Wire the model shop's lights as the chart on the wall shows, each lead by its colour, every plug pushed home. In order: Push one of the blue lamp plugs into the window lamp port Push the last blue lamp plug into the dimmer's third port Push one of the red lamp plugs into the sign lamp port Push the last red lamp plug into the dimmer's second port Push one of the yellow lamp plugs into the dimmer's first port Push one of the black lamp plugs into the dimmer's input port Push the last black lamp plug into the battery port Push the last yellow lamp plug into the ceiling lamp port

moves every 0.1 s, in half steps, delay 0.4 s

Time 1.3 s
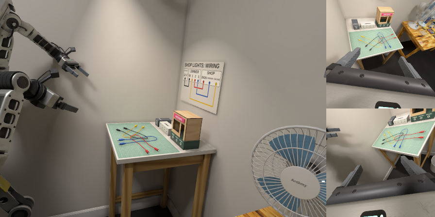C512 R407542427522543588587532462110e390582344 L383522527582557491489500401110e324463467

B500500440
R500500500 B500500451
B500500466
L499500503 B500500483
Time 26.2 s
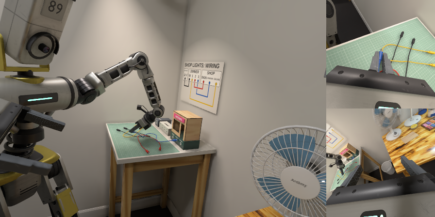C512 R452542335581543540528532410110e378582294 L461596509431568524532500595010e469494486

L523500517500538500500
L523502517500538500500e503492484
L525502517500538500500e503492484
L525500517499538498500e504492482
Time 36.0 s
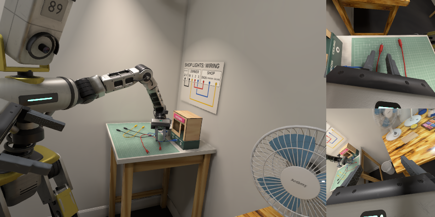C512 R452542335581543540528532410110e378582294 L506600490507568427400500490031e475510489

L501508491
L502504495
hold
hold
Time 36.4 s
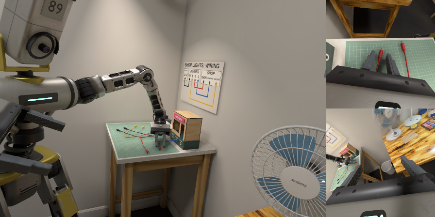C512 R452542335581543540528532410110e378582294 L506606483508568427401500489031e476510488

L498500501500500500469
hold
hold
hold
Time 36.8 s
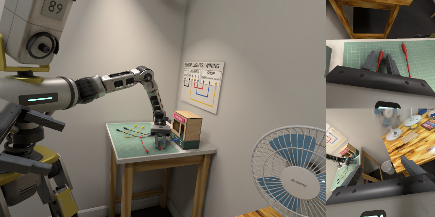C512 R452542335581543540528532410110e378582294 L506607481508568427401500489031e477511487

L501496502500498500500
L502484506500496500500
L503470509500490500500
L504468511500478500500
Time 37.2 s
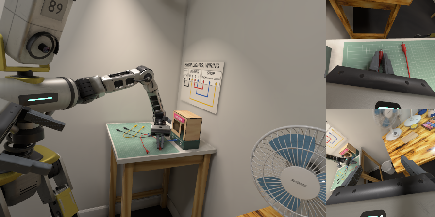C512 R452542335581543540528532410110e378582294 L506607481508568427401500489011e477511487

L505474513500468500500
L505480515500464500500
L504482518500462500500e481470507
L503484520500462500500
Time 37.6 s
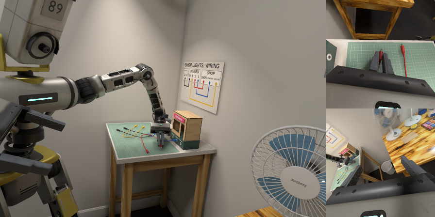C512 R452542335581543540528532410110e378582294 L507602483512568428401500483011e476508487

L503486522500462500500
L505490526500462500500
L505492526500462500500
L503496527500462500500
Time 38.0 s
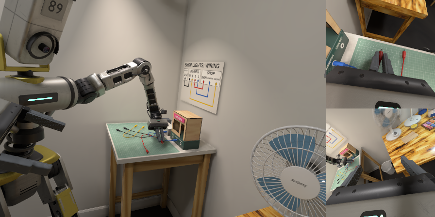C512 R452542334581543540528532410110e378582294 L508598486531568434410500457011e473501487

L503498527500462500500
L503500528500462500500e484486508
L503500528500462500500
L502502529500460500500
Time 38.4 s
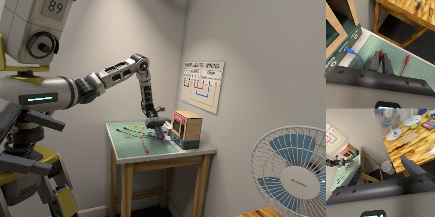C512 R452542335581543540528532410110e378582294 L508596492548568445425500434011e470497487

L501502527500462500500
L503500527500462500500
L503502528502462499500
L503502528502462499500
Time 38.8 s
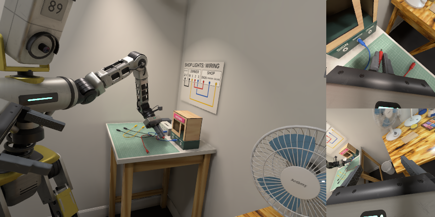C512 R452542335581543540528532410110e378582294 L509596498562568461447500415011e467494489

L505504526500462500500
L507506525500462500500
L508508525500462500500
L510508524500462500500
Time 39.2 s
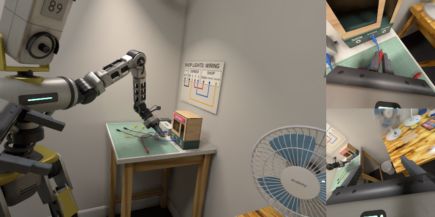C512 R452542335581543540528532410110e378582294 L510596504571568481473500404011e465492489

L510508524500460500500
L514510523500460500500
L515512518500462500500
L513512514500468500500
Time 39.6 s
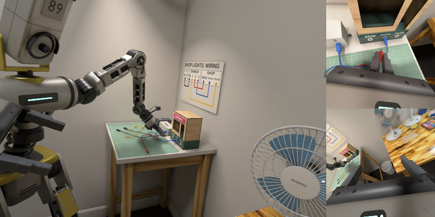C512 R452542335581543540528532410110e378582294 L511598509573568501501500400011e465491488

L510510511500476500500
L511510509500486500500
L513508508500492500500
L510506503
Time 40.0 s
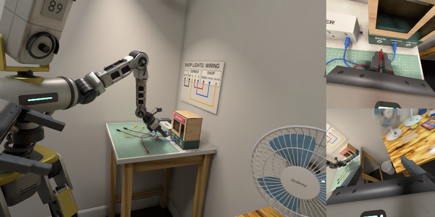C512 R452542335581543540528532410110e378582294 L514600513570568521529500404011e469493485

hold
L500500500
hold
L503500501
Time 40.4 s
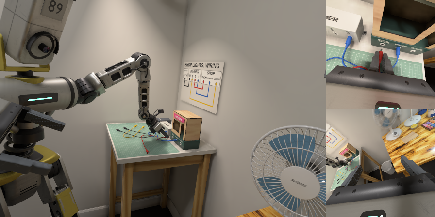C512 R452542335581543540528532410110e378582294 L516602515568568528539500408011e472495482

L510498505
L519498506
L522500507
L517500507
L515500507
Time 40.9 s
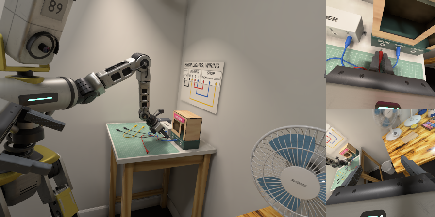C512 R452542335581543540528532410110e378582294 L517602515568568528539500408011e472495482

L517498507
L520500508
L522500507
L518500509
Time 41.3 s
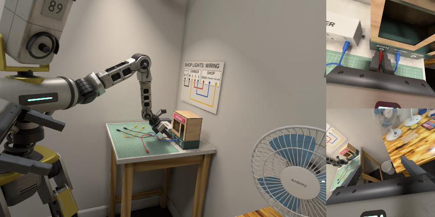C512 R452542335581543540528532410110e378582294 L521602517567568528539500408011e472496483

L512498504
L505498502
L500498500
L497498499
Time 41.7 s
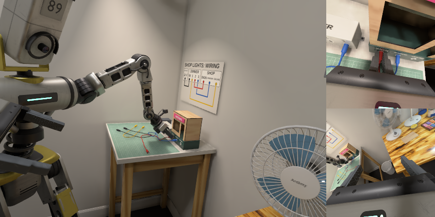C512 R452542334581543540528532410110e378582294 L522602518567569528539500408011e472496483

L497498499502500499500
hold
hold
L497498499500500500516
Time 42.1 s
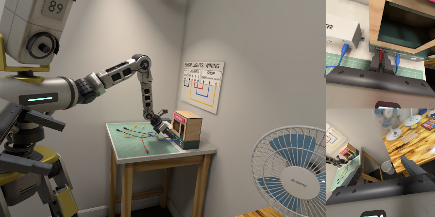C512 R452542335581543540528532410110e378582294 L522602518568568528539499408011e472496483

hold
hold
hold
L500498500500502500504
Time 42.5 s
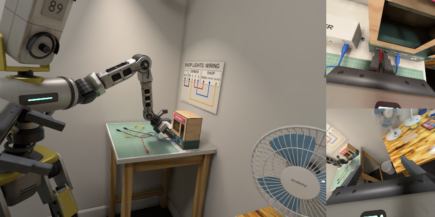C512 R452542335581543540528532410110e378582294 L522602518567568528539500408012e473496483

L490482497
L480466492500506500500
L476460487500518500500
L478464484499530498500
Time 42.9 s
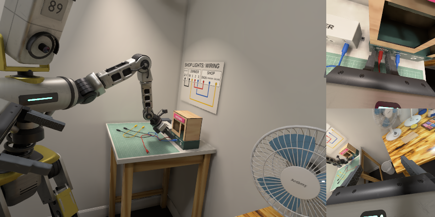C512 R452542335581543540528532410110e378582294 L522602518568568528539500408031e473496482

L475472483499534498500e463476521
L473476478502536499500e480482505
L473480471502536499500e495488491
L472486469499536498500e502496489
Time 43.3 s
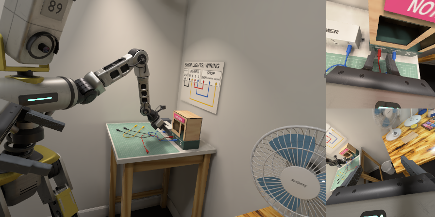C512 R452542334581543540528532410110e378582294 L518595515570568522530500405031e468490483

L470496468498536501500e504502494
L472500467500536500500e511506494
L472500467499536498500e518512492
L471502466499538498500
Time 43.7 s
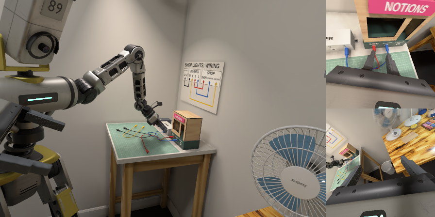C512 R452542334581543540528532410110e378582294 L513590511574567506507501400031e463486484

L471502466500538500500
L471502466500536500500
L471502466499536498500
L471504466497536499500
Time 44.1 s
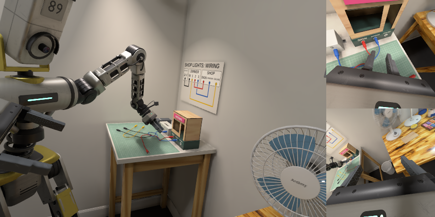C512 R452542335581543540528532410110e378582294 L506590503572567483477500403031e465487483

L472502467498536501500
L472502467500536500500
L471502466499536498500
L471502466499536498500
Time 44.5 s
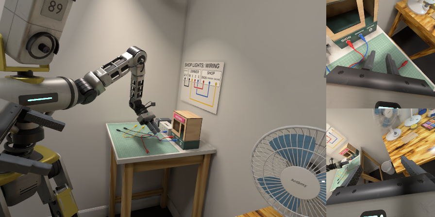C512 R452542334581543540528532410110e378582294 L500590496566566464451500413031e466489483

L471504466500536500500
L473506465498536501500
L474514469498538501500
L478520474500536500500
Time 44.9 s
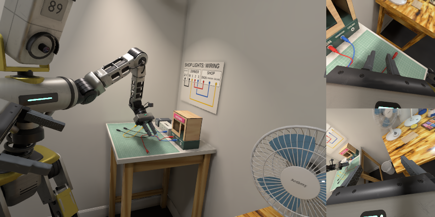C512 R452542334581543540528532410110e378582294 L495591489556566449433500426031e467491484

L485524480500530500500
L491524486500524500500
L497522492500514500500e501518516
L501520496500506500500
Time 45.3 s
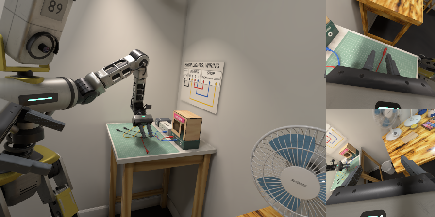C512 R452542334581543540528532410110e378582294 L489592482540565436415500447031e469493484

L499512498
L500504500500500500500
hold
hold
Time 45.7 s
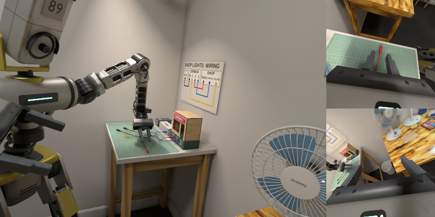C512 R452542335581543540528532410110e378582294 L487598479528565429407500463031e471497485

L504510488
L509520476500502500500
L510526469
L512528466500502500500
L511524471
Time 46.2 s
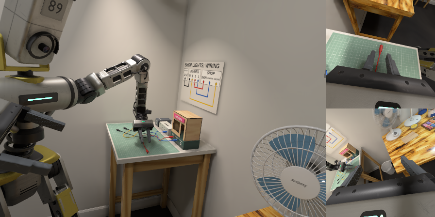C512 R452542335581543540528532410110e378582294 L487599478528565429407500464031e471498487

L508516480
L505510490
L502506495
L501502497
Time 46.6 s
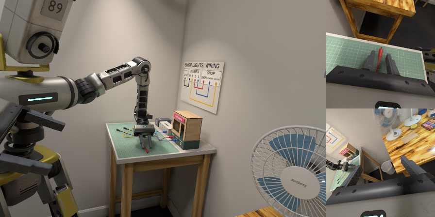C512 R452542335581543540528532410110e378582294 L489605472527565429406500465031e472500487

hold
hold
L500500500500500500469
hold
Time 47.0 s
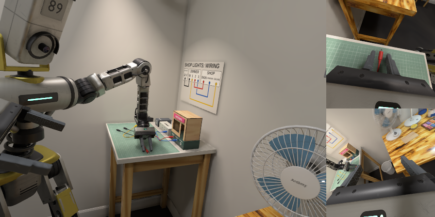C512 R452542335581543540528532410110e378582294 L490607469527565429406500465031e473502487

hold
hold
L501496502
L501482510500498500500
L502466518500492500500
